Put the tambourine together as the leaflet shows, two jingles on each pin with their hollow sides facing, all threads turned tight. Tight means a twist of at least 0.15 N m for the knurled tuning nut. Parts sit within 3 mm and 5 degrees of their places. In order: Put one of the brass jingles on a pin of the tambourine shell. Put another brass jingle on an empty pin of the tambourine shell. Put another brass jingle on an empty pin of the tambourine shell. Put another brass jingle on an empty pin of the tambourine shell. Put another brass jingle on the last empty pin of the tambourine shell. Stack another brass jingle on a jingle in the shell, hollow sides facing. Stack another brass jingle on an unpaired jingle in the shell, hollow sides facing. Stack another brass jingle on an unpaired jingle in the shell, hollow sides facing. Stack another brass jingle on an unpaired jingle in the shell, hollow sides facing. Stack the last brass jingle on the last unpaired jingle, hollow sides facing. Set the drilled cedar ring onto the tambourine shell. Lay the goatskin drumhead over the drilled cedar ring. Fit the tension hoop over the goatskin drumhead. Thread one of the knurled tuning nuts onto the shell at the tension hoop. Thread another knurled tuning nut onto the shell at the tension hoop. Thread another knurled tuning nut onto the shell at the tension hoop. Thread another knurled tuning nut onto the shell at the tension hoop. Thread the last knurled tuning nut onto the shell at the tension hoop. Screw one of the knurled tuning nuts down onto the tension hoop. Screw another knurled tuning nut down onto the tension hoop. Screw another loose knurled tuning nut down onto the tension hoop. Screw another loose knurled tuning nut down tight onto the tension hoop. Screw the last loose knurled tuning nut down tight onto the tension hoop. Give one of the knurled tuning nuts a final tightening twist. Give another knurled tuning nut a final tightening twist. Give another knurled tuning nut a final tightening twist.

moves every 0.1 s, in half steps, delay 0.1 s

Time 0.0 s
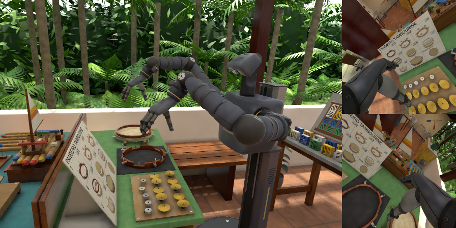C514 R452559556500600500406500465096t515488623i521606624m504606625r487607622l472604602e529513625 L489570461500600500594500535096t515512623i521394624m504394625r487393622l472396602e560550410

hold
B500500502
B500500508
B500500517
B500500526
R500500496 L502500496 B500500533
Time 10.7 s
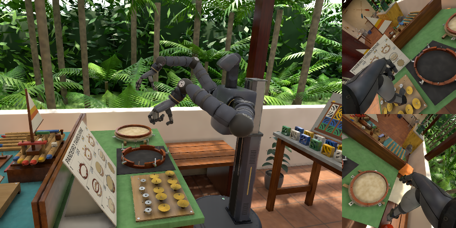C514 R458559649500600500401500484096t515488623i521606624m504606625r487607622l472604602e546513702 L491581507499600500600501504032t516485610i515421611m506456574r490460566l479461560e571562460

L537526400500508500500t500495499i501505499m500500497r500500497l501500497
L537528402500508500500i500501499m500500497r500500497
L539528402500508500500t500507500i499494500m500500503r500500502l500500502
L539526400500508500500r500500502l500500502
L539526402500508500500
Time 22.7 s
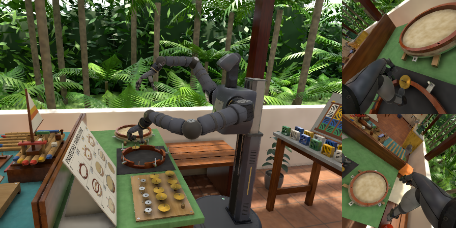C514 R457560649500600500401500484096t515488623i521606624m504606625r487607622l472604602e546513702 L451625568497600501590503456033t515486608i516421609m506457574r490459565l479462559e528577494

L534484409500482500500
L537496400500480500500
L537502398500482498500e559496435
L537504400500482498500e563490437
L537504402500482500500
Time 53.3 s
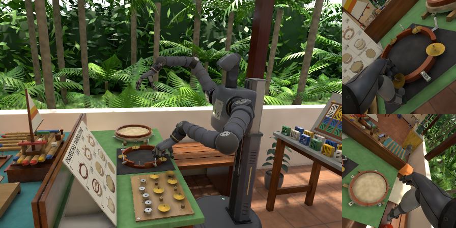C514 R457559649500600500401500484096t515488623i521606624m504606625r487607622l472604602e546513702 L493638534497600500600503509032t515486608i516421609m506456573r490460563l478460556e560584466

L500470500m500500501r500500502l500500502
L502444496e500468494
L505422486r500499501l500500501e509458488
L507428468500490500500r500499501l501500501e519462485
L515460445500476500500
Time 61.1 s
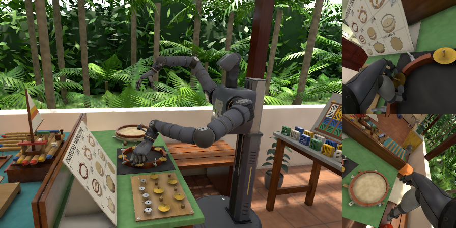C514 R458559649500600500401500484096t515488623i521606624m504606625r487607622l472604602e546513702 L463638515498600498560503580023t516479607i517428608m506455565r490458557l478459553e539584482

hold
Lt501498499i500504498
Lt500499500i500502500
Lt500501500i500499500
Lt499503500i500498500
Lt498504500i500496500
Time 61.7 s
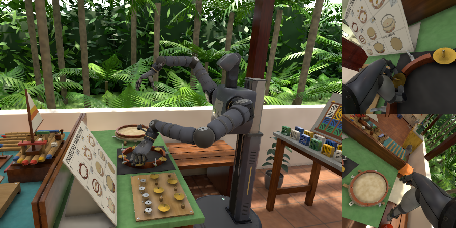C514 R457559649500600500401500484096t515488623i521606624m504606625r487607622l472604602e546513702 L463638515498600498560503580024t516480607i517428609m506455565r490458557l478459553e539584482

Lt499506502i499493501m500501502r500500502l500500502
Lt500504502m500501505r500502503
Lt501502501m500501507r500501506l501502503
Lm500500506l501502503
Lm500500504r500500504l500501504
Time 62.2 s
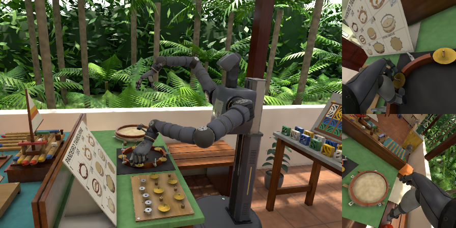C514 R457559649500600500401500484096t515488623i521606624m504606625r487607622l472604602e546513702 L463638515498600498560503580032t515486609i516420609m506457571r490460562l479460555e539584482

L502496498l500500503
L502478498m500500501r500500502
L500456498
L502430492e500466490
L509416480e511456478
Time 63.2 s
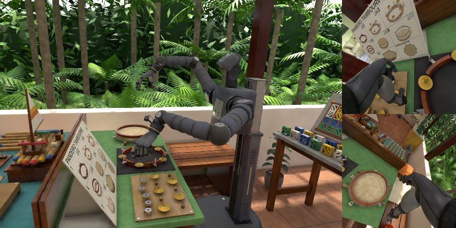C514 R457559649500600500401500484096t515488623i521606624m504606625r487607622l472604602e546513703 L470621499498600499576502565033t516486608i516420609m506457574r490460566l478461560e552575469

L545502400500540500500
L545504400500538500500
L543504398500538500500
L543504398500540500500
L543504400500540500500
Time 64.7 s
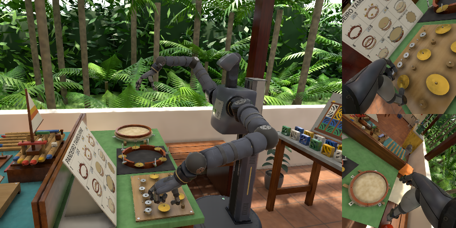C514 R457559649500600500401500484096t515488623i521606624m504606625r487607622l472604602e546513703 L498636434498600501599503485033t516486608i516420609m506457574r490460566l478461560e595572455

L500516500
L502508500
hold
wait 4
L498498502t501491498i501508498
Lt500497500i500502500
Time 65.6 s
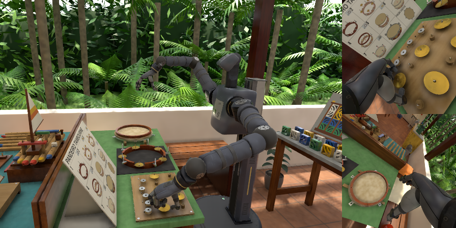C514 R457559649500600500401500484096t515488623i521606624m504606625r487607622l472604602e546513702 L498640434497600501599503485033t516486608i516420609m506457574r490460566l478461560e593572455

L500498502t500498500i500502500m500500498r500500498l501500498
Lt500497499i500503499m500500501r500501500l501500500
Lt500499498i501507498m500500501r500500501
Lt501497499i501505499r500500501l500500501
Lt500501500i500501500
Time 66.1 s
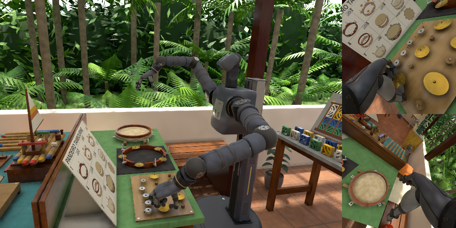C514 R458559649500600500401500484096t515488623i521606624m504606625r487607622l472604602e546513702 L498639434497600501599503485023t516480607i517428608m506457574r490460566l479461559e594572455

Lt500499499i500501499m500500498r500500498l500500498
Lm500500497r500500497
Lt500497499i500502499m500500497r500500497l500500497
Li500502500m500500497r500500497
Lt500497499m500500497r500500497l501500498
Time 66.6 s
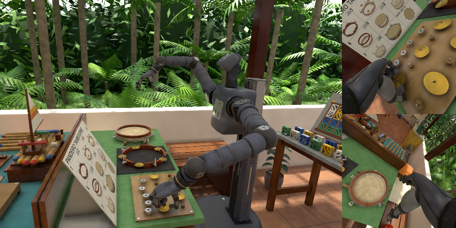C514 R458559649500600500401500484096t515488623i521606624m504606625r487607622l472604602e546513702 L498639434497600501599503485021t516479606i517431607m506457571r490460563l479461557e594572455

Lm500500497r500499498l501499498
Li500501500l500499498
Lt500498500
L496500502t500501501i500497501m500500501r500500501l500500501
Lt499505501i499492502m500500505r500500504l500501504
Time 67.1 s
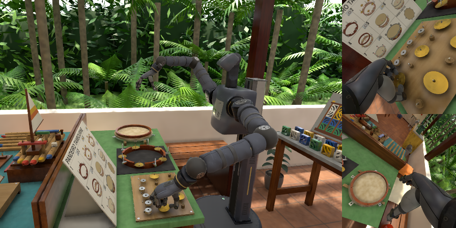C514 R458559649500600500401500484096t515488623i521606624m504606625r487607622l472604602e546513702 L498639434497600501599503485019t517478607i517432607m506457568r490459561l479460554e594572455

L496500502t498506501i498489502m500500506r500500505
Lt499507501l501501503
Lt500504500l500500502
Lt500501500l500500501
L502500500
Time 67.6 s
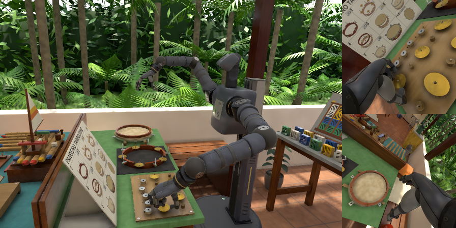C514 R457559649500600500401500484096t515488623i521606624m504606625r487607622l472604602e546513702 L497639434497600501599503485032t516486608i516421609m506457574r490459566l479461559e593572455

hold
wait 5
L500502500
hold
hold
hold
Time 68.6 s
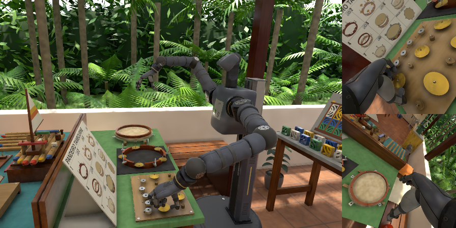C514 R457559649500600500401500484096t515488623i521606624m504606625r487607622l472604602e546513702 L497640434497600501599503485032t515485608i515420609m506457574r490459566l478461560e593572455

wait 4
Lt501496499i501505499
Lt501495498
L502500498
Lt501495499i501505499
Li500505500
Lt500499500i500504500
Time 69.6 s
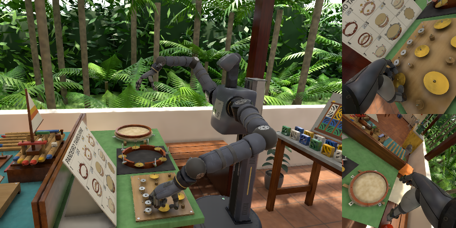C514 R457559649500600500401500484096t515488623i521606624m504606625r487607622l472604602e546513702 L498640434497600501599503485022t517479606i517427608m506457574r490459566l478461560e593572455

Lt499500500i500502499l500500499
Lm500500497r500500497l501500497
Lt500496499i500504499
Lm500500497r500500497l501500497
Lt501497499m500500497r500500497
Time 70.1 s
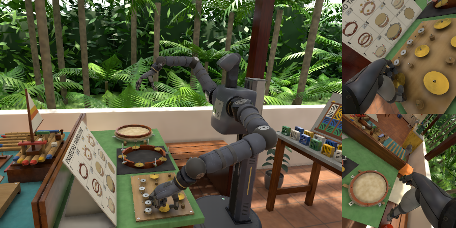C514 R457559649500600500401500484096t515488623i521606624m504606625r487607622l472604602e546513702 L498640434497600501599503485022t516479606i517428608m506457571r490459563l479461557e593572455

L500500502m500500497l500499498
Li501504498r499499498
L500498500m500500498
L500486500
L500468500
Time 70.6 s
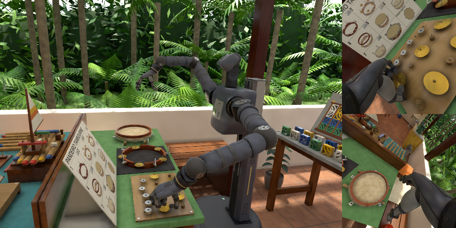C514 R457559649500600500401500484096t515488623i521606624m504606625r487607622l472604602e546513702 L498639434498600501599503485022t517479607i517428608m506456567r490459560l479460554e594572455

L500444500
L498430510
L488428535500504500500
L479440563
L468466587500506500500
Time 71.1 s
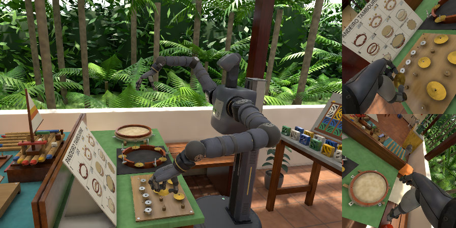C514 R458559649500600500401500484096t515488623i521606624m504606625r487607622l472604602e546513702 L496623439497600500599503483022t517479607i517428608m506456567r490459560l479460554e596569455

L463490600500508500500
L463500604500506500500
L463502604502506500500
L463500604502508500500e460500502
L463500606500508500500
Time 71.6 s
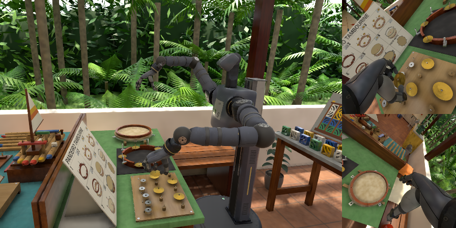C514 R458559649500600500401500484096t515488623i521606624m504606625r487607622l472604602e546513702 L486621467497600501597503477022t517479607i517428608m506456567r490459560l479460554e591570455

L463498604500506500500
L463502604500506500500
L463500604500506500500
L463500604500508500500
L463500604500508500500
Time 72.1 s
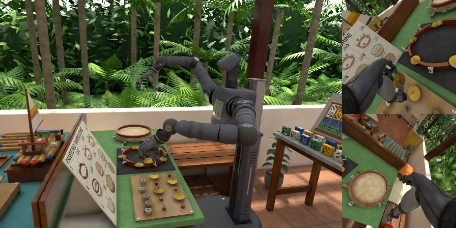C514 R457559649500600500401500484096t515488623i521606624m504606625r487607622l472604602e546513702 L476621495498600501596502471022t517479607i517428608m506456567r490459560l479460554e576572458

L463500604500506500500
L463498604500506502500t498497499e431502531
L463500604502506502500
L463500604502506500500
L463500604500508500500
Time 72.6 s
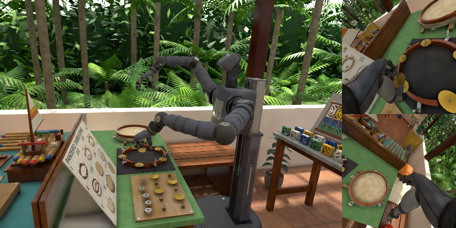C514 R458559649500600500401500484096t515488623i521606624m504606625r487607622l472604602e546513702 L466621524497600501594503465022t516479607i517428608m506456567r490459560l479460554e557574466

L463498604500508500500
L463500604500506500500e429498561
L463500604500506502500
L463500602500508502500
L465504601500508500500
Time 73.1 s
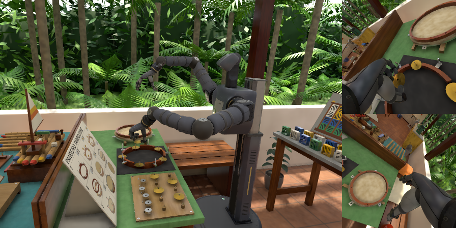C514 R457559649500600500401500484096t515488623i521606624m504606625r487607622l472604602e546513702 L456621553498600501591503459022t516479607i517428608m506456567r490459560l479460554e537575482

L470514591500506500500
L479536563
L488552534e487522529
L496548510e495520514
L498532500e500512504
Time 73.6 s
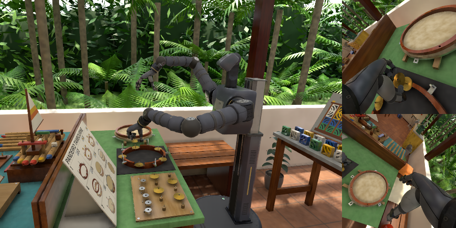C514 R457560649500600500401500484096t515488623i521606624m504606625r487607622l472604602e546513702 L450629571498600501590502456022t516479607i517428608m506456567r490459560l479460554e526579498

L502518500
L502506500
hold
hold
Lt501497499
hold
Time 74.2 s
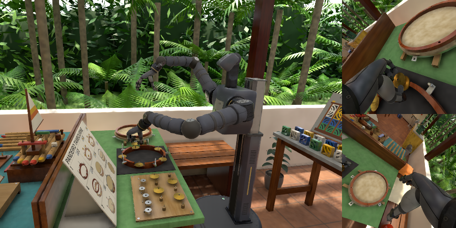C514 R457559649500600500401500484096t515488623i521606624m504606625r487607622l472604602e546513702 L450633570498600501590503456022t516479607i517428608m506456567r490459560l479460554e526580499

hold
hold
L506500500
L508502500
L506504500
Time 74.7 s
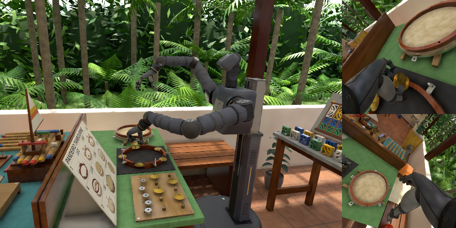C514 R457559649500600500401500484096t515488623i521606624m504606625r487607622l472604602e546513702 L450633571498600501590503456022t517479607i517428608m506456567r490459560l479460554e526581498

L502504500
L500506500
L500508500
L500510500
L500510500
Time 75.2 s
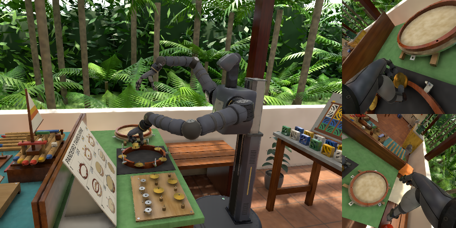C514 R457559649500600500401500484096t515488623i521606624m504606625r487607622l472604602e546513702 L451634571498600501590503456022t517479607i517428608m506456567r490459560l479460554e527581498

L502512500
L502514500
L500510500
L500508500
hold
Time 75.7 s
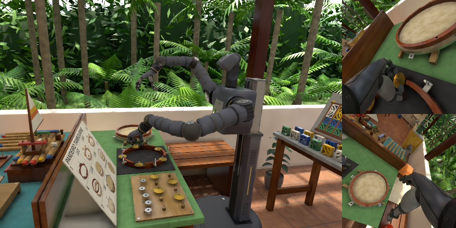C514 R457559649500600500401500484096t515488623i521606624m504606625r487607622l472604602e546513702 L451637571498600501590503456022t517479606i517428608m506456567r490459560l479460554e527583499

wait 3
Lt499498499i500504499
Lt500499500i500502500
Lt500501500i500499500
Lt500502500i500498500
Lt499503500i500496500
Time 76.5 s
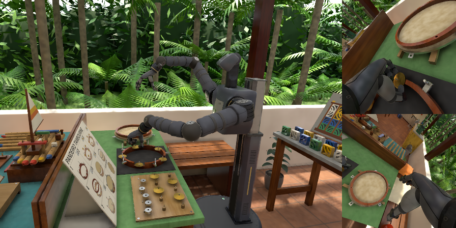C514 R457559649500600500401500484096t515488623i521606624m504606625r487607622l472604602e546513702 L451638571498600501590503456023t517480607i517427608m506456567r490459560l479460554e527583499

Lt499506502i499494501m500500502r500500502l500500502
Li499495501m500500505
Lm500500506r500500502
Lr500500502l500500502
Lm500500502r500500502
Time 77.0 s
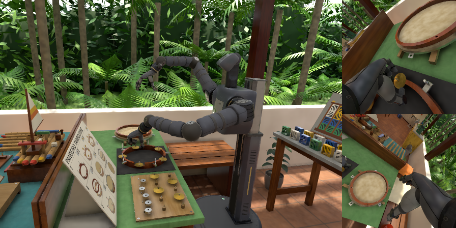C514 R457559649500600500401500484096t515488623i521606624m504606625r487607622l472604602e546513702 L451638571498600501590503456032t516486608i516421609m506457572r490459562l478460556e527583499

Lm500500501r500500502l500500502
L500484500m500500501r500500502
L500464500
L504438492r500501501l501501501
L511418480
L524430455500494500500e520462457
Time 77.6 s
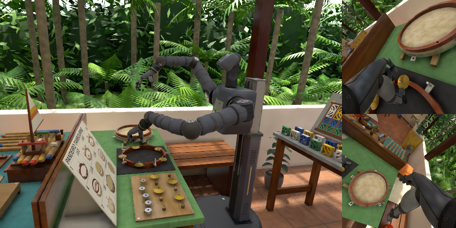C514 R457560649500600500401500484096t515488623i521606624m504606625r487607622l472604602e546513702 L451630570498600501590503456032t516486608i516421609m506457574r490459566l478460559e527580497

L541468426500484500500e541476434
L550494406500480500500
L553500400500482498500
L553502400500482498500
L551504402500482500500
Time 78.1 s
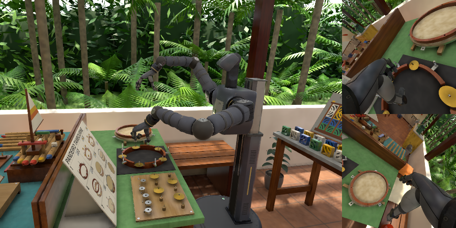C514 R457559649500600500401500484096t515488623i521606624m504606625r487607622l472604602e546513702 L462621550497600501595503468032t516486608i516421609m506457574r490460566l479461559e539575480

L551504402500482500500e577494441
L553502402500482498500e581488446
L553502402500482498500e580488454
L553504402500482498500
L551502402500482500500
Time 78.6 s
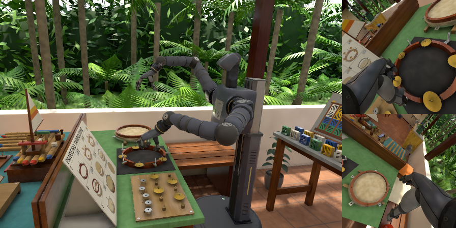C514 R457560649500600500401500484096t515488623i521606624m504606625r487607622l472604602e546513703 L476622523497600501599503485032t516486608i516421609m506457574r490460566l479461559e561573464

L551502402500482500500
L553502402498482498500
L553502402498482498500
L553502402500482500500
L553502402500482500500
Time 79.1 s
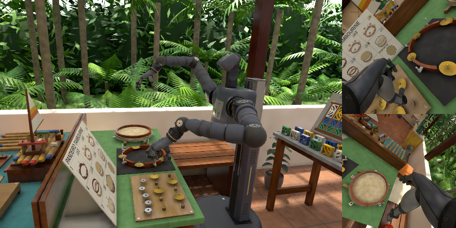C514 R458559649500600500401500484096t515488623i521606624m504606625r487607622l472604602e546513702 L490622496497600500600503502032t516486608i516421609m506457574r490460566l479461559e586571456

L551502402500482500500
L551504402500480500500
L553504402500480500500
L553502402500482498500
L546514412500484498500
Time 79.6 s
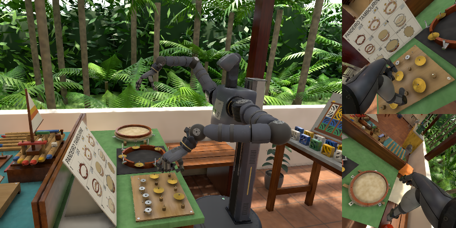C514 R457559649500600500401500484096t515488623i521606624m504606625r487607622l472604602e546513702 L504623469497600500598503520032t516486608i516421609m506457574r490460566l479461559e608566456

L537532428500486500500
L524550453
L509560480498496500500
L502556496
L500542500
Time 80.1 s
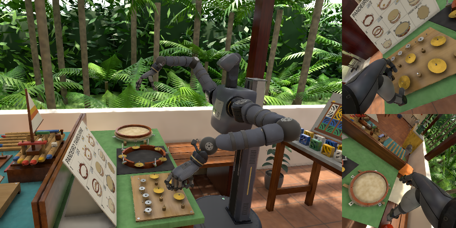C514 R458559649500600500401500484096t515488623i521606624m504606625r487607622l472604602e546513702 L513633453498600500595502530032t516486608i516421609m506457574r490460566l479461559e615564457

L500524502
L500510502
hold
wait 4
Lt501495498i501505499
Lt501490498
